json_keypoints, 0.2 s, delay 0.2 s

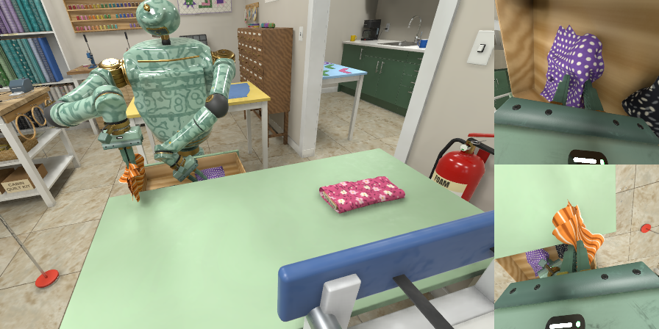R 525 -170 948, 0 0 -100, -2 -100 0, 4. L 353 46 723, 1 62 -78, 0 -78 -62, 26. Base. Camera 1294 47 1338, -84 19 -51, 25 97 -5
{"right": {"points": [525.1, -170.0, 1067.9, 525.2, -158.5, 947.8, 524.9, -182.2, 947.9]}, "left": {"points": [352.0, -29.0, 817.1, 353.3, 27.6, 708.8, 353.3, 63.8, 737.6]}, "base": [0.0, 0.0, 0.000]}

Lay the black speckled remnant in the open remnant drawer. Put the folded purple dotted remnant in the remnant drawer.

{"right": {"points": [526.1, -169.8, 1067.1, 526.1, -157.3, 947.1, 525.7, -183.2, 947.2]}, "left": {"points": [350.8, -29.7, 816.3, 351.7, 25.7, 707.2, 351.8, 63.3, 736.7]}, "base": [0.1, -0.1, 0.000]}
